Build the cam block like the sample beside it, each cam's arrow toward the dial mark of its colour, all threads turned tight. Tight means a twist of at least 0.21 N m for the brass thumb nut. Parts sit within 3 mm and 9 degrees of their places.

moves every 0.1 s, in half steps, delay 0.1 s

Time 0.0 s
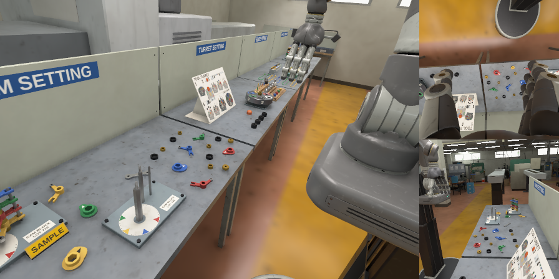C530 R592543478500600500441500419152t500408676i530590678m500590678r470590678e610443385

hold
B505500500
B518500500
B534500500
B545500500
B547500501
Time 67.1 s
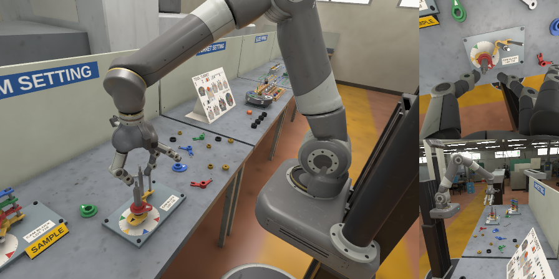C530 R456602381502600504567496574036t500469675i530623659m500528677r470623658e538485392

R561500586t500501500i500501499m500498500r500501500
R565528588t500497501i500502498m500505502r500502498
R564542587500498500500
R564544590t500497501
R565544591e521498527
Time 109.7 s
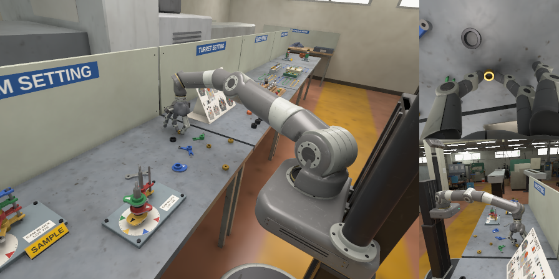C530 R469646532500600500430500572020t500477675i530598675m500520678r470598675e532558458

R493472452e530426500
R490468432
R490468415
R486466400
R486466393
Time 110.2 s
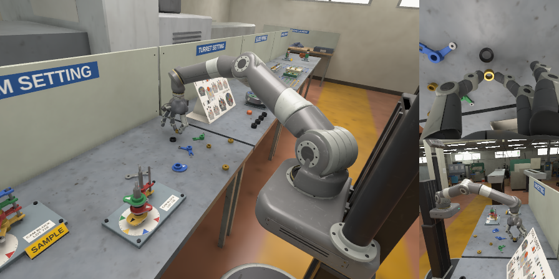C530 R467638518500600500430499572020t500477675i530595677m500520678r470594676e539538456

R485466388
R486466387e513432465
R486466387e512440463
R485466388e507444460
R485466388e503448458
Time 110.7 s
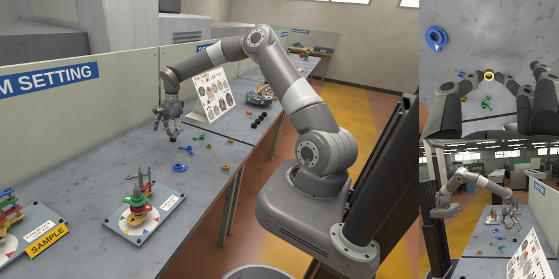C530 R464628487500600501430499572020t500477675i530595677m500520678r470594676e543516446

R485464388e501450456
R486466390e499456456
R485466388e497458454
R486466390e497462454
R483464389e497466454
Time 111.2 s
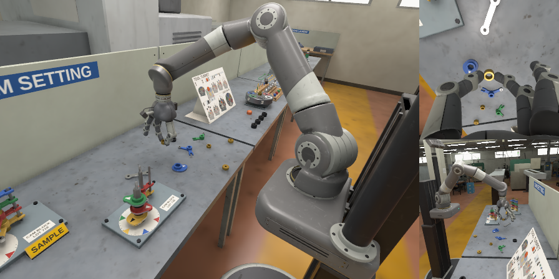C530 R459619456500600501430499572020t500477675i530595677m500520678r470594676e543503433

R484466391e496470455
R486466390e496470455
R486466390e493474455
R485464388e493478455
R486466390e493480458
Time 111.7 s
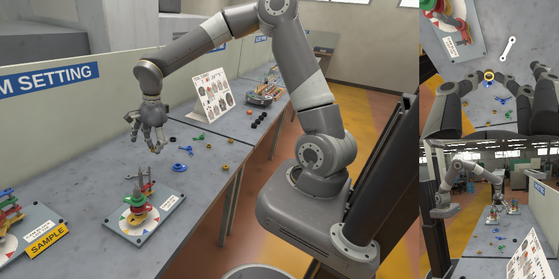C530 R455609426500600501430499572020t500477675i530595677m500520678r470594676e542494420

R486466393e491484459
R487472401e489488463
R490484427e489494476
R494496456e491500489
R497502482
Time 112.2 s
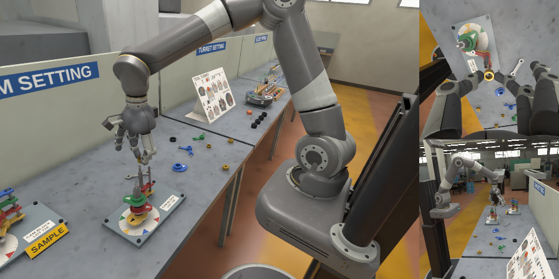C530 R452602398500600501430499572020t500477675i530595677m500520678r470594676e540489409

hold
hold
R501502502
R501516502
R500532500
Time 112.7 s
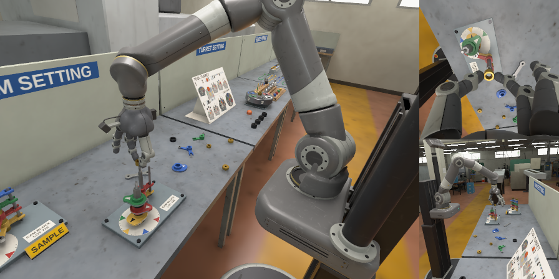C530 R451602396500600500430500572020t500477675i530595677m500520678r470594676e539490409

R500540500
R500540500
R502540499
R500544500501500502500
R500556500
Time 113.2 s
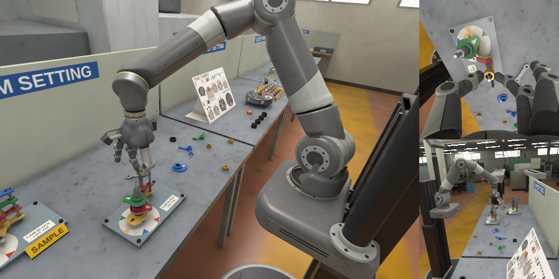C530 R451612396500600500430500572020t500477675i530595677m500520678r470594676e535493411

R500564500
R501552502
R502532499t500505499m500492497e487514513
R502512499t500502499m500497499
Rt500499500m500501500
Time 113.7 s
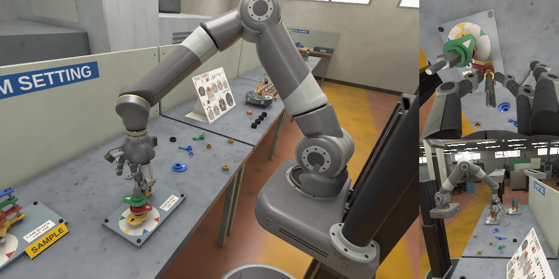C530 R451626396500600500430500572020t500477675i530595677m500521678r470594676e529498414

Rt500498500m500502500
Rt500496500m500503500
Rt500496500m500503500
Ri500502499m500503500r500502499
R500494500t500498500i500516491m500503500r500516492
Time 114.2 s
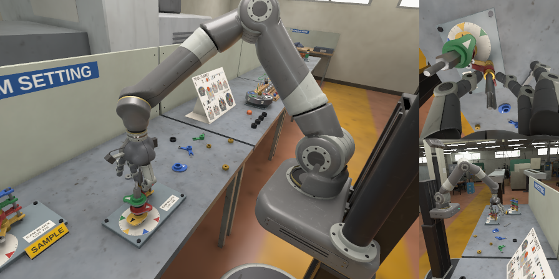C530 R451627396500600500430499572028t500473675i530595677m500524678r470594676e529499414

R500474500t500498500i500517491r500520489
R500448503i500516490
R505424509500498500500i500516489r500516489
R510414523t500496500i500513490m500503500
R524442557500494500500i500510492r500509493
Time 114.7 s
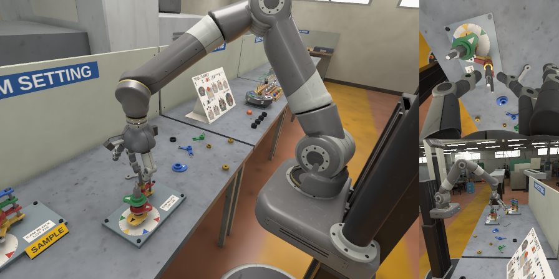C530 R452614398499600501430499571033t500471676i530618663m500527678r470619662e534494412

R535482592500488500500m500503500
R541510610499488498500i500503497e539502541
R544520613499488498500r500501499e535508546
R544524613500486500500e533510543
R544524610503486500500i500503497e530510540
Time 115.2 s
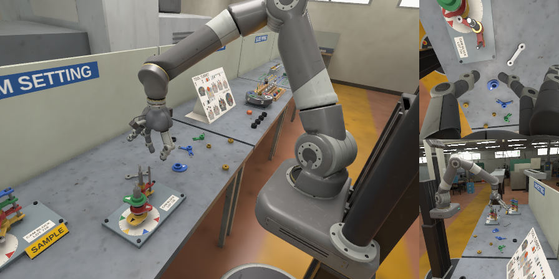C530 R462611424499600500422499563039t500468676i530622659m500530678r470624658e546491418

R544524610503488500500i500504496
R544524613502488499500r500502498
R544524613501488502500
R542524611501488502500
R542524611501488502500e528528546
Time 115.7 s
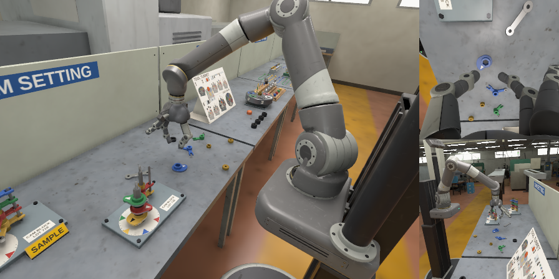C530 R474618455498600501415498553039t500468676i530622659m500530678r470623659e555495430

R543524611503488500500e528532549
R544524613503486500500
R544524610501486502500
R543524608501488502500
R543524611503488500500
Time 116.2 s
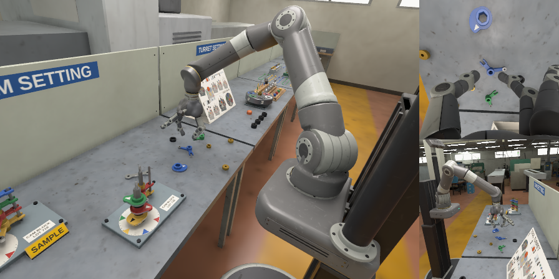C530 R486625485497600501409497541039t500468676i530622659m500530678r470623659e562504443

R543524611503488500500e520550545
R545524611501488502500
R544522610501488502500
R540522601503488500500
R524528567502492499500
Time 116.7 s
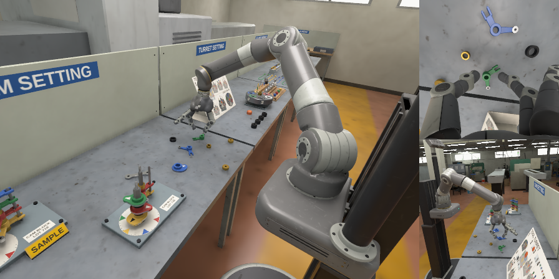C530 R498631516496600501405496530039t500468676i530622659m500530678r470623659e567518455

R512532536502496499500
R504520515503498500500
R500506503
hold
hold
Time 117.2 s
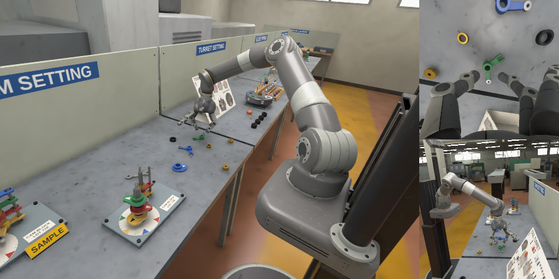C530 R501637524496600501404496527039t500468676i530622659m500530678r470623659e567525460

R500514497
R502530496
R500538497
R499538498t500504500i500503497m500496500r500502498e501522512
R500532497t500511500m500488500
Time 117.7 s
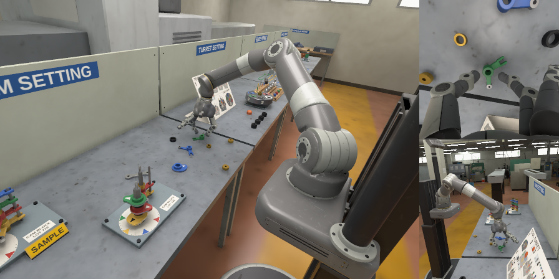C530 R501643523496600501404496527039t500468676i530622660m500530678r470623659e566528461

R502522499t500511500m500488500
R500510500t500508500m500494500
Rt500503498i500502498m500494497r500502498
Rt500508496i500499501m500484493r500498501
Rt500514494i500495504m500475489r500494505
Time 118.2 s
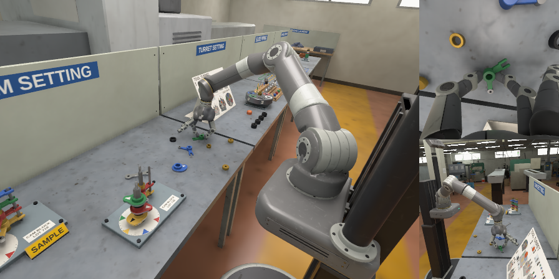C530 R501647523496600501404496527024t500475676i530620661m500522678r470621660e567530462

Rt500510496i500493506m500483493r500492506
Rt500504499i500491506m500491497r500493505
Ri500493505r500495503
R500500500i500495503r500499501
R500496500t500505498
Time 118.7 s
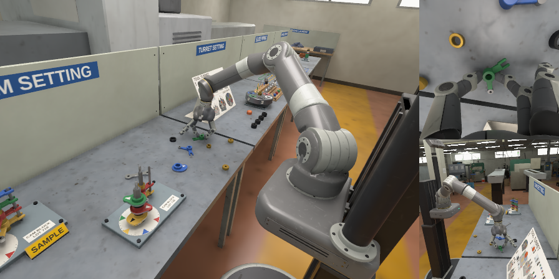C530 R501647523496600501404496527023t500475675i530607671m500521677r470605672e567531462

R499476498
R499450496500502500500
R495422484500510500500t500508498i500505497m500488496r500501499
R487408467500518500500
R478416441500532500500t500510497m500486495
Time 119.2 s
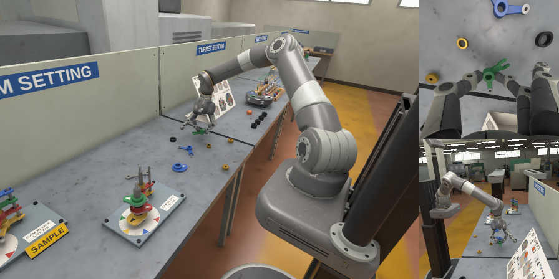C530 R500634521496600502405495532023t500475675i530604673m500521677r470606672e567524459

R467434417498544501500t500511497m500483494e493434452
R460454402497554500500t500513496m500481493e487440450
R460470395499560498500t500514495m500478491e477442447
R457476392500560500500t500516494m500475490
R457476389498560501500
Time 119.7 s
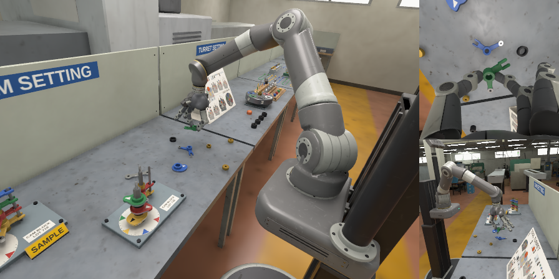C530 R490620496497600504430495572022t500476675i530608671m500521677r470603673e564506445

R458476389497562500500
R457476392497562500500
R456476390500562500500
R457476389500562500500e472472444
R459476390498560501500
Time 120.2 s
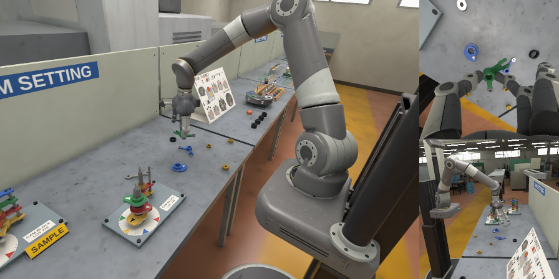C530 R478614465499600505482495598022t500476675i530608671m500521677r470603673e555493427

R458478393498560501500
R457478392499562498500
R455476389499562498500
R456476390498560501500
R459476390498560501500e478492459
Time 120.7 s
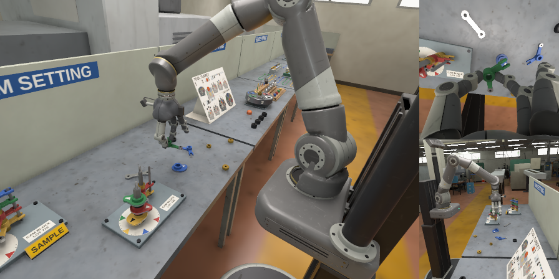C530 R466608435502600504540495591022t500476675i530608671m500521677r470603673e547487412

R459476390500562500500e476496463
R457478392500562500500
R457478395498560501500
R460478399498556501500
R471488426500542500500
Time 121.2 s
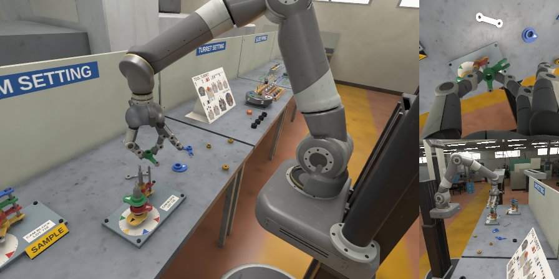C530 R455602405503600503584496554022t500476675i530608671m500521677r470603673e541486400

R482500453500526500500
R491504482498512501500
hold
hold
hold
